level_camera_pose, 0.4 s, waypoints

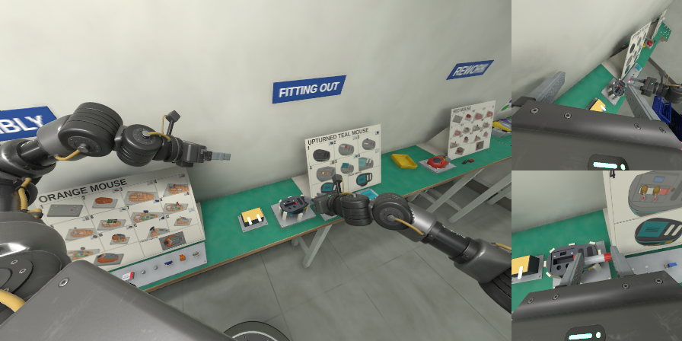R 232 538 442, -26 63 73, 94 0 34, 49. L -134 322 447, 61 52 60, 77 -21 -61, 110. Base. Camera 642, 0 66 75, 100 0 0
R558634360474563573594500534049 L466580362561552560577479439110 B500500500

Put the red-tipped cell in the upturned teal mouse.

R539636359474563573594500534040 L467580362
